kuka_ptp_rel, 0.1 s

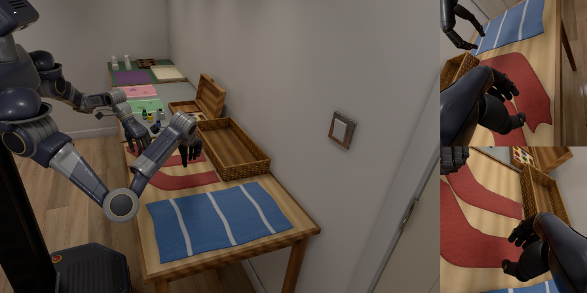R joints 35 57 -55 87 69 -85 -29, 526 -110 900, -1 0 -100, 45 90 -1, 32, tips 15 23 124, 21 70 126, 4 70 125, -12 71 122, -27 73 109. L joints 62 54 -91 124 60 -69 -1, 365 78 862, 2 -3 -100, -52 85 -3, 32, tips 15 -23 124, 21 -70 126, 4 -70 125, -12 -71 122, -27 -73 109. Torso joints 516. Base. Camera 280 -1014 1507, 34 80 -50, 93 -37 4

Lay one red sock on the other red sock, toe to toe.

R: PTP_REL {A1 -2.96, A2 1.83, A3 0.53, A4 -4.82, A5 1.82, A6 0.23, A7 -4.56}
R: GRIP(32.1)
L: PTP_REL {A1 0.28, A2 -0.20, A3 -0.38, A4 -0.01, A5 -0.24, A6 0.17, A7 -0.18}
L: GRIP(32.2)
